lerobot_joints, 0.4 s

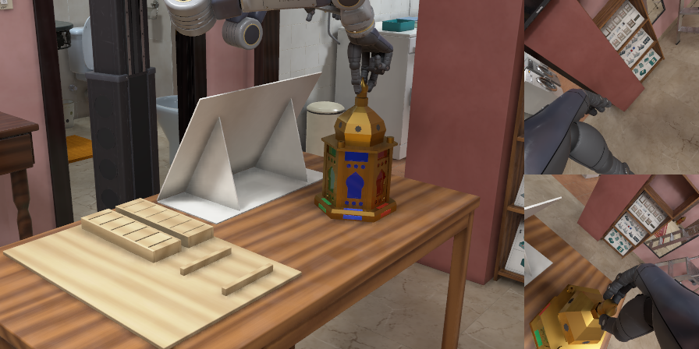R joints 18 60 -55 52 77 -77 -63, 589 -70 280, 0 -1 -100, 13 99 -1, 20, tips 15 30 124, 24 65 125, 7 65 125, -10 40 60, -21 39 55. L joints 79 20 -11 119 9 -102 -4, 243 549 354, 0 0 -100, -50 -86 0, 96, tips 15 12 123, 21 -106 124, 4 -106 125, -13 -107 122, -28 -104 102. Torso joints 793. Base. Camera 1035 -1378 553, -44 84 -33, 89 47 1
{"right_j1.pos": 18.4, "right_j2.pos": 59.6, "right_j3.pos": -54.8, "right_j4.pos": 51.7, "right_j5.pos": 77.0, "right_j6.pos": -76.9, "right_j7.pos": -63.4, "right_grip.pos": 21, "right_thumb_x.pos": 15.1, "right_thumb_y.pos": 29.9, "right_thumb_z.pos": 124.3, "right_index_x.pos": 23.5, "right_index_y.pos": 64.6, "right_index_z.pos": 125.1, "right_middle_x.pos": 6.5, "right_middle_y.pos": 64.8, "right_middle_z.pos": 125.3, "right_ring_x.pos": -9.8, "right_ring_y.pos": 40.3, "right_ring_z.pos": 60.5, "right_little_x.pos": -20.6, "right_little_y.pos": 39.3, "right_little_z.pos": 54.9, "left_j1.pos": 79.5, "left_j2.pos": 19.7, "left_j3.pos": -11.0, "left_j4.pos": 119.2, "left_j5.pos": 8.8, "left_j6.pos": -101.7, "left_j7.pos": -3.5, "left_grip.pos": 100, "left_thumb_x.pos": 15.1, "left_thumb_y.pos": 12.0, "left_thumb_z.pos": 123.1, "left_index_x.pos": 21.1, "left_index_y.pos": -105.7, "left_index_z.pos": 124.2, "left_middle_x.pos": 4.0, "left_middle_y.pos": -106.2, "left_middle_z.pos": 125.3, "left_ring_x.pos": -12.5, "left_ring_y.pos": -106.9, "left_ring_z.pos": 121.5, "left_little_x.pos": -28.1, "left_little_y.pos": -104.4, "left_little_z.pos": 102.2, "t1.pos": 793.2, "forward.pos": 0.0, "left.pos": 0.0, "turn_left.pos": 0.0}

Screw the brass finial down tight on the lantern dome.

{"right_j1.pos": 25.9, "right_j2.pos": 49.8, "right_j3.pos": -61.0, "right_j4.pos": 76.2, "right_j5.pos": 44.1, "right_j6.pos": -65.4, "right_j7.pos": -2.5, "right_grip.pos": 4, "right_thumb_x.pos": 16.1, "right_thumb_y.pos": 39.9, "right_thumb_z.pos": 121.3, "right_index_x.pos": 22.9, "right_index_y.pos": 59.5, "right_index_z.pos": 124.2, "right_middle_x.pos": 5.5, "right_middle_y.pos": 57.8, "right_middle_z.pos": 123.3, "right_ring_x.pos": -9.7, "right_ring_y.pos": 41.4, "right_ring_z.pos": 56.6, "right_little_x.pos": -20.6, "right_little_y.pos": 39.3, "right_little_z.pos": 52.9, "left_j1.pos": 79.4, "left_j2.pos": 19.9, "left_j3.pos": -11.0, "left_j4.pos": 119.3, "left_j5.pos": 8.7, "left_j6.pos": -101.8, "left_j7.pos": -3.4, "left_grip.pos": 100, "left_thumb_x.pos": 15.1, "left_thumb_y.pos": 12.0, "left_thumb_z.pos": 123.1, "left_index_x.pos": 21.1, "left_index_y.pos": -105.7, "left_index_z.pos": 124.2, "left_middle_x.pos": 4.0, "left_middle_y.pos": -106.2, "left_middle_z.pos": 125.3, "left_ring_x.pos": -12.5, "left_ring_y.pos": -106.9, "left_ring_z.pos": 121.5, "left_little_x.pos": -28.1, "left_little_y.pos": -104.4, "left_little_z.pos": 102.2, "t1.pos": 792.5, "forward.pos": 0.0, "left.pos": 0.0, "turn_left.pos": 0.0}
